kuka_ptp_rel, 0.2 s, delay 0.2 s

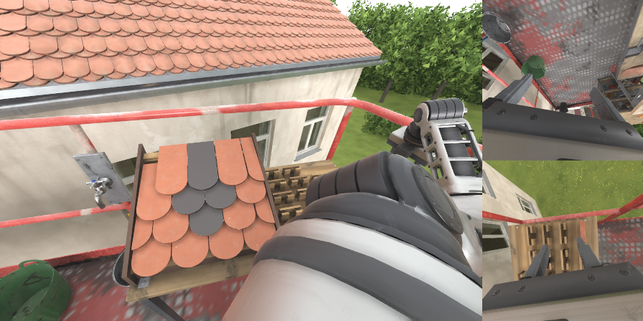R joints -54 31 101 96 41 -102 -125, -81 -710 263, -13 -39 -91, -83 55 -12, 52. L joints 12 109 6 120 94 -88 49, 365 425 402, 29 25 -93, -36 92 13, 110. Torso joints 472. Base. Head -53 37. Camera 92 -69 591, 48 -64 -61, -80 -60 0

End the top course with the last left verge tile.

R: PTP_REL {A1 -0.80, A2 -0.04, A3 -0.94, A4 -1.69, A5 -1.44, A6 -0.12, A7 0.80}
